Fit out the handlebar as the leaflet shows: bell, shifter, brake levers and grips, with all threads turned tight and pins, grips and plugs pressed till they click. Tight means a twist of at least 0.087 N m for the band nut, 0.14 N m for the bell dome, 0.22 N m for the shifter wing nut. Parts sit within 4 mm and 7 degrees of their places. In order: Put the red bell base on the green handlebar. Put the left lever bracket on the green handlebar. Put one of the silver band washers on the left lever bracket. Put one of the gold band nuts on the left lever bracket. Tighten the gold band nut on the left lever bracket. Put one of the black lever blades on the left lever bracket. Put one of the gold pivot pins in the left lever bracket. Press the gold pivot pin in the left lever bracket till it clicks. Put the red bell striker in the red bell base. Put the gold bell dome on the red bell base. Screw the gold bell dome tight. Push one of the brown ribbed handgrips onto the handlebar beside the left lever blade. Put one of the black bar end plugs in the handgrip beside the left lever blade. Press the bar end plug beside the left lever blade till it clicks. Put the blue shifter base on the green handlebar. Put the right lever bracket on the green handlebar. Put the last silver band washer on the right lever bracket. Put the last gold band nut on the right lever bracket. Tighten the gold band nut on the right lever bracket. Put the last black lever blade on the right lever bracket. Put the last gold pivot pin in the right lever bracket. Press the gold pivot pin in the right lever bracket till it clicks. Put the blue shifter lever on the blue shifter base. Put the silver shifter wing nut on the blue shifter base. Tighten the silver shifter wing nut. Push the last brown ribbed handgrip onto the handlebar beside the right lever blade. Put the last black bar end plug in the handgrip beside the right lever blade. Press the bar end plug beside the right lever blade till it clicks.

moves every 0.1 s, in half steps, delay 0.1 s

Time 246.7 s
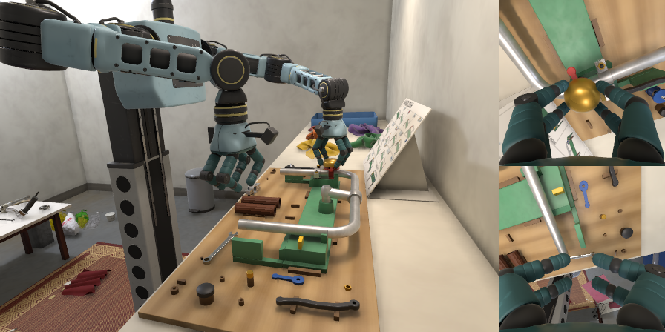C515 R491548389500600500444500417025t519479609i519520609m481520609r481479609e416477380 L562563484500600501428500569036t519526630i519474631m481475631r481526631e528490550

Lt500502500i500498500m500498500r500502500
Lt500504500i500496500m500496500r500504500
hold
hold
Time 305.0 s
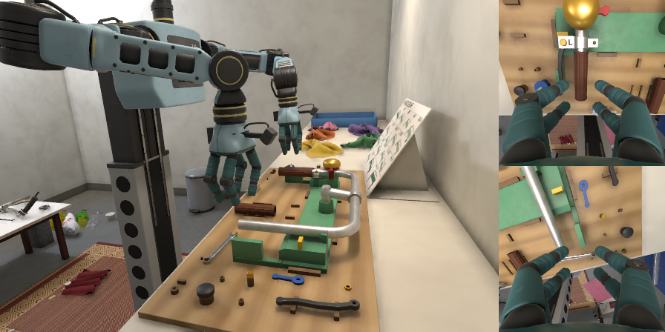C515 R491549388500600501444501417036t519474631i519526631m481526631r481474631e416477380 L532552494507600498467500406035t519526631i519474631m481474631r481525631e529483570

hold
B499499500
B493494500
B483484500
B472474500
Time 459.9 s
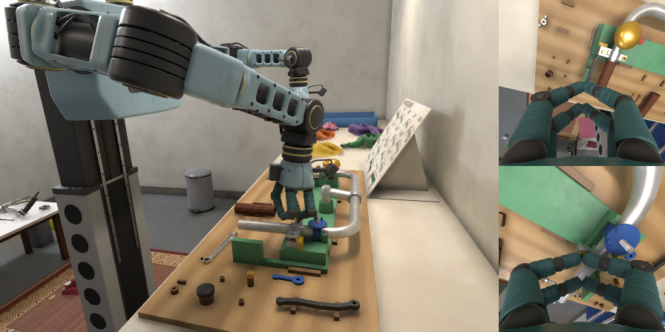C515 R517570398488599497523500403000t519492610i519508610m481507609r481493609e470488354 L541538510500600500494500400000t519507627i519498626m481496626r481506627e485477564

R498502510500550500500t500504495i500493494m500495495r500505495 Lt500492496i500512492m500512492r500487492
R499502514500584500500t500506495i500492493m500493494r500507494 Lt500499500i500503498m500503498r500496498
R500502521500618500500 Lt500505503i500494503m500494503r500506503
R505502523500640500500m500494496
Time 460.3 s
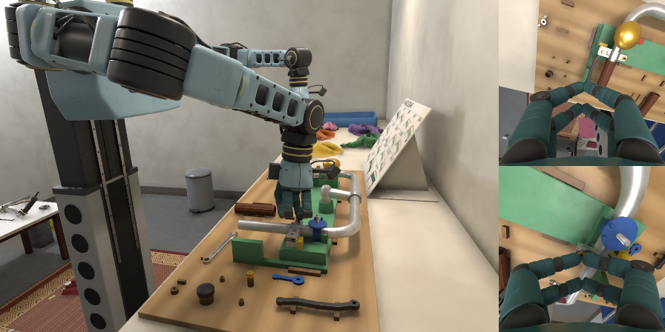C515 R517570399488599500501500400000t519492609i519508609m481506607r481494607e470489353 L541538510500600500494500400000t519508628i519497626m481495627r481506627e485477564

R507502523499652501500i500491494e487504485 Lr500504502
R513502520499656501500 Lt500491496i500511494m500512494r500488494
R516502518499658501500 Lt500478488i500528481m500529480r500471481
R519502512500658500500 Lt500472481i500536469m500537468r500463469
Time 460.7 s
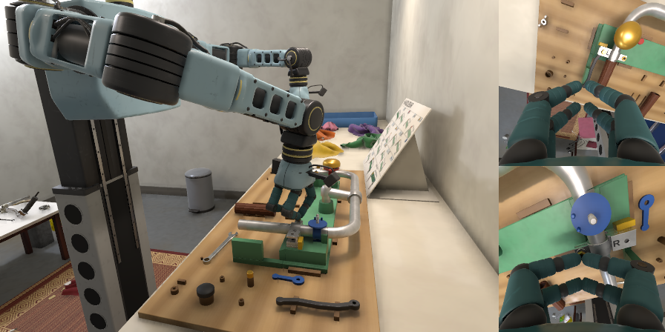C515 R518570402491599509430500429000t519492609i519508610m481506607r481494607e469490352 L541538510500600500494500400000t519510630i519494627m481493628r481509628e485477564

R521502508499660499500 Lt500479487i500528478m500529477r500471478
R520502504499642499500 Lt500485491i500521486m500522485r500478486
R513502502500598500500 Lt500491495i500512492m500513492r500487492
R507500502 Lt500498499i500503498m500504498r500496498
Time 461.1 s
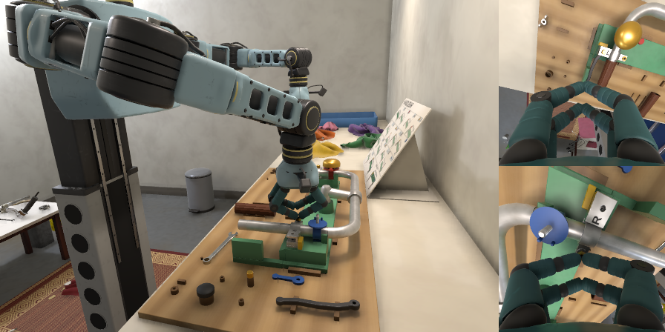C515 R522570404501599512400500506000t519492609i519508610m481506607r481494607e468491351 L541538510500600500494500400000t519507628i519498626m481496627r481506627e485477564

Lt500504502i500494503m500495502r500505502
hold
hold
Lt500491496i500511494m500512494r500488494
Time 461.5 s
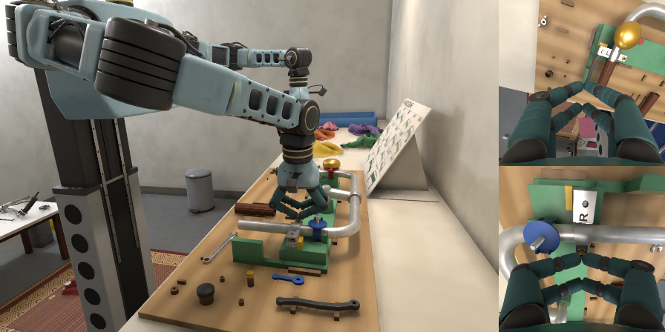C515 R523570404503599512404500528000t519492609i519508610m481506607r481494607e467491351 L541538510500600500494500400001t519510630i519494628m481492628r481509628e485477564

Rt500504498i500494496m500496498r500504498 Lt500479488i500528481m500528481r500472482
R500502503500498500500t500501499i500499499m500499499r500501499 Lt500474482i500535470m500535470r500465471
R497502503500486500500t500498500i500502500m500502500r500498500 Lt500479486i500529477m500529477r500471477
R490502504500452500500t500496500i500504500m500503500r500497500 Lt500485491i500521485m500522485r500478485
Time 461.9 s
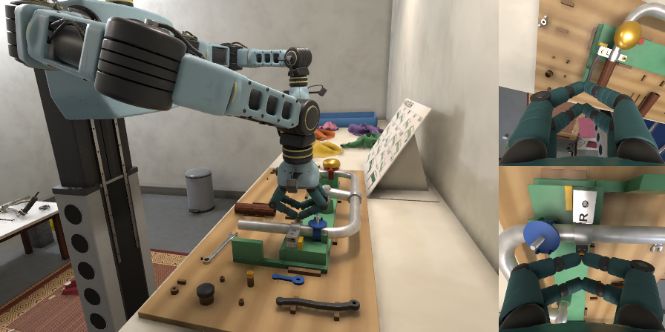C515 R523570404503599512404500528000t519492610i519508610m481506608r481494608e467491351 L541538510500600500494500400000t519507628i519497626m481496626r481506627e485477564

R484502504499416499500 Lt500492496i500513492m500513492r500486492
R480502502496382498500t500498500m500503500r500497500 Lt500498499i500504497m500505497r500495497
R477502499494360497500m500503501r500497501 Lt500504502i500495502m500495502r500505502
R478502493494348497500 Lt500504502i500494502m500495502r500505502
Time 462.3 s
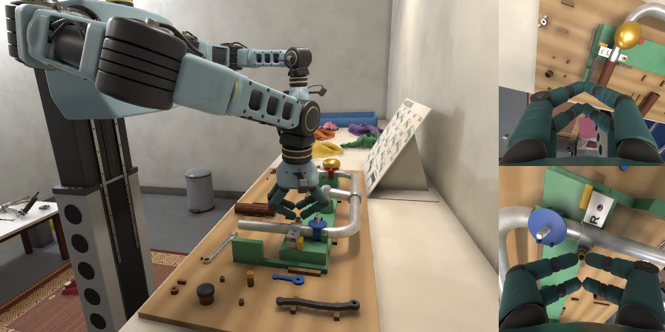C515 R521570404499599512400500492008t519488610i519512610m481509608r481491608e467491351 L541538510500600500494500400000t519508628i519497626m481495627r481506627e485477564

R479500489494342497500 Lm500496502r500504502
R484500485496340501500e507480502 Lt500493497i500509496m500510496r500490496
R487500482498340504500 Lt500480489i500527483m500527483r500473483
R492500480501342507500i500499499 Lt500472481i500536470m500537469r500463470
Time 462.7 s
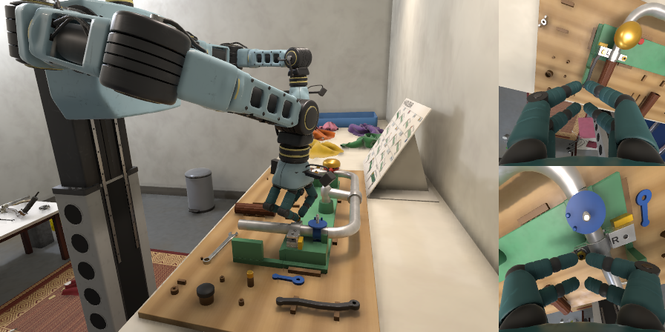C515 R518570402494600505440500420008t519488609i519512610m481511609r481489609e469489352 L541538510500600500494500400000t519510629i519494627m481493628r481509628e485477564

R497500481502356509500 Lt500479486i500529477m500530476r500470477
R499500487501398507500 Lt500485491i500521485m500522484r500478484
Lt500491495i500513492m500514491r500486491
R499500499 Lt500497499i500504498m500505497r500495497
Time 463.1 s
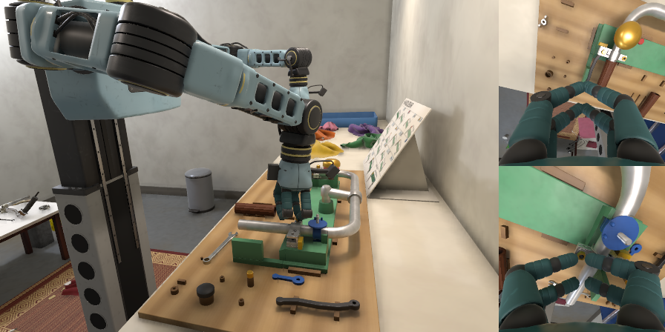C515 R517570398489599498514500401007t519488609i519511609m481511609r481489609e470488354 L541538510500600500494500400000t519507628i519498626m481496627r481506627e485477564

Lt500503502i500495503m500496502r500504502
R499500501500498500500 Lt500504502i500494503m500495502r500505502
hold
Lt500493496i500509495m500510495r500490495
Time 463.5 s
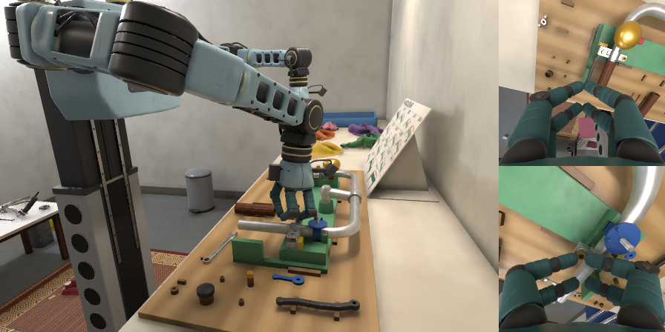C515 R517570398488599497524500403007t519488609i519511609m481511609r481489609e471487354 L541538510500600500494500400000t519510630i519494628m481493628r481509628e485477564

Lt500480489i500527482m500527482r500473483
Rt500504499i500497500m500497500r500503500 Lt500472481i500536469m500536469r500463470
Rt500505499i500495500m500495500r500505500 Lt500479487i500529478m500529477r500470478
R498502504500502500500t500505500i500495500 Lt500485492i500521486m500522486r500478486
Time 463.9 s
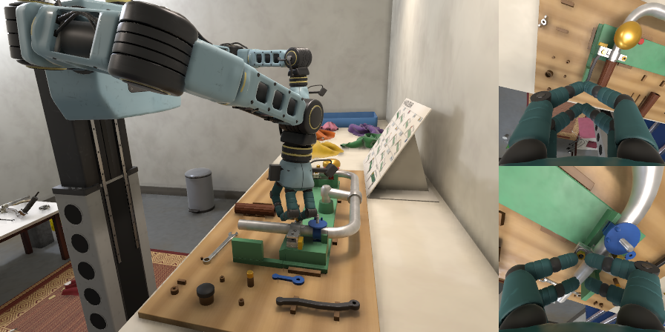C515 R517570398488599497524500403006t519489609i519511609m481511609r481489609e471487354 L541538510500600500494500400000t519507628i519498626m481496627r481506627e485477564

R498502504500506500500t500501500i500495500m500495500r500505500 Lt500491496i500512492m500513492r500486492
R498502504500510500500t500501499i500498498m500499499r500501499 Lt500497499i500504498m500505498r500495498
R498502507500536500500t500503497i500495496m500497497r500503497 Lt500504502i500495502m500495502r500505502
R498502513500566500500t500505495i500493493m500494494r500506494 Li500495502
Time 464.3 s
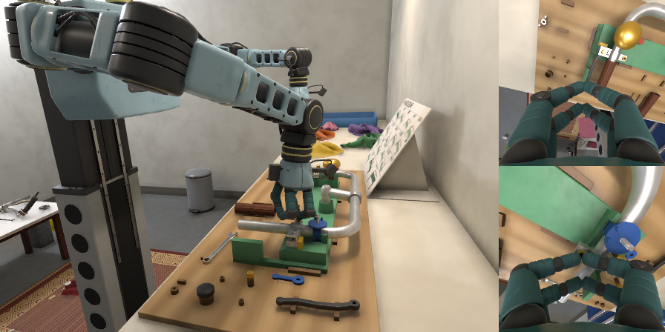C515 R517570398488599497521500402000t519491610i519508610m481507609r481493609e471487354 L541538510500600500494500400000t519508628i519497626m481495627r481506627e485477564

R501502518499602499500 Li500496502
R503502521499630499500t500506496i500492494m500494496r500506496 Lt500491496i500511494m500512494r500488494
R507500523500646500500 Lt500479488i500528481m500528481r500472481
R512500522500654500500 Lt500474482i500535470m500535470r500464471
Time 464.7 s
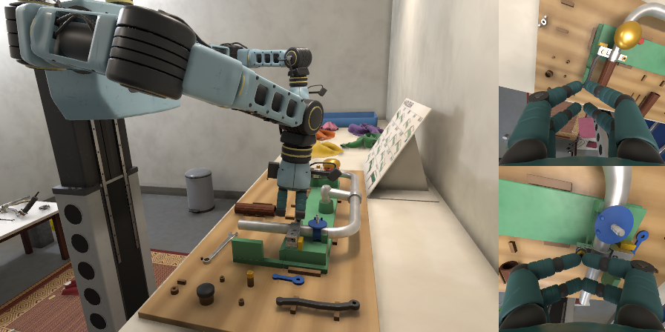C515 R517570400488599503475500403000t519491609i519508609m481506607r481494607e470489353 L541538510500600500494500400000t519509629i519495627m481494628r481508628e485477564

R515502519500658500500 Lt500480487i500528478m500529477r500471478
R519502515500660500500 Lt500486492i500520486m500521486r500479486
R521502511500660500500e489500485 Lt500492496i500512493m500513492r500487493
R521502505500656500500e491498487 Lt500498499i500503498m500504498r500496498
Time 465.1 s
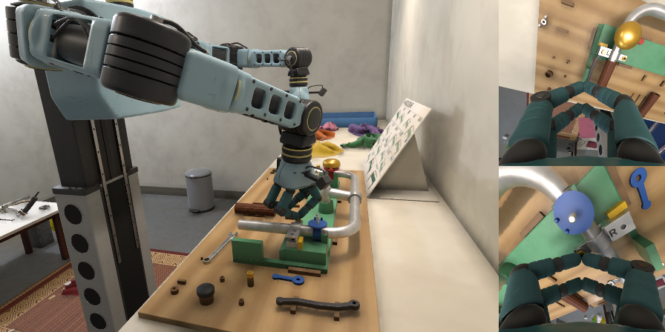C515 R520570403495599511411500455000t519492609i519508609m481506607r481494608e468490352 L541538510500600500494500400000t519507628i519497626m481496627r481506626e485477564

R515502502500620500500e489502488 Lt500504503i500494503m500495503r500506503
R508502500500574500500e491502490 Lt500504502m500495502
hold
Lt500492496i500511494m500512494r500488494
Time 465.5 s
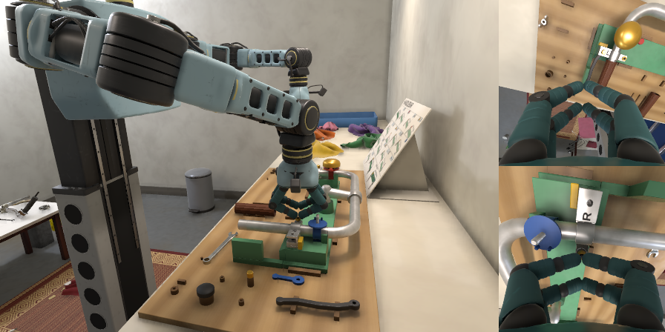C515 R523570404503599512403500523000t519492609i519508609m481506607r481494608e468490351 L541538510500600500494500400001t519510630i519493628m481492629r481510629e485477564

Lt500479488i500528481m500529481r500471481
Lt500473481i500536469m500536469r500463469
Rt500505497i500492494 Lt500479487i500528478m500529477r500470477
R499502501500498500500t500502499i500496498m500498499r500502499 Lt500485492i500521486m500521485r500478485
R499502501500496500500t500499500i500501500m500501500r500499500 Lt500491496i500512492m500513492r500486492
